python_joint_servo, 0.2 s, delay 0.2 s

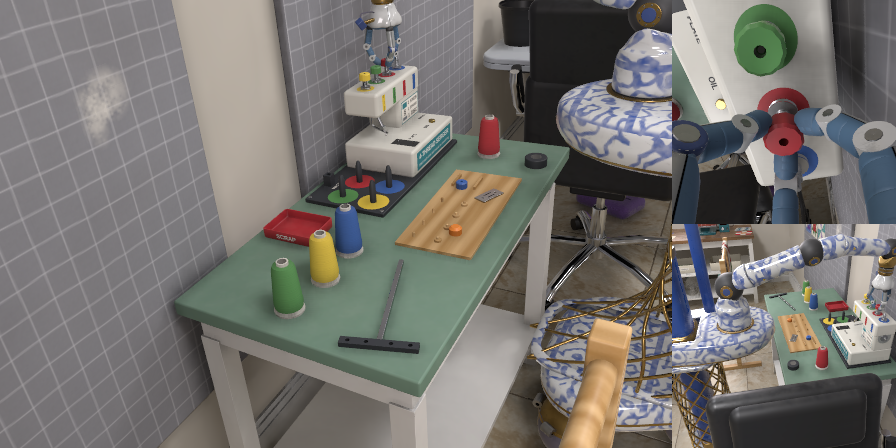R joints 11 64 31 39 -28 81 49, 700 -15 999, 1 0 -100, 75 -66 0, 20, tips 0 -18 145, 16 8 146, -15 10 146. Torso joints 586. Base. Camera -97 1457 1470, 49 -71 -50, -85 -52 -10
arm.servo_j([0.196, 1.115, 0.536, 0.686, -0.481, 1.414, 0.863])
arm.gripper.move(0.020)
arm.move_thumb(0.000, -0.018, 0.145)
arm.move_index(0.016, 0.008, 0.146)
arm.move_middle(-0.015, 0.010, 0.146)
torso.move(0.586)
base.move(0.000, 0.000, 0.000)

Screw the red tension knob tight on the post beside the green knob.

arm.servo_j([0.179, 1.103, 0.473, 0.688, -0.422, 1.409, 1.482])
arm.gripper.move(0.005)
arm.move_thumb(0.000, 0.002, 0.135)
arm.move_index(-0.013, -0.004, 0.126)
arm.move_middle(0.010, -0.008, 0.127)
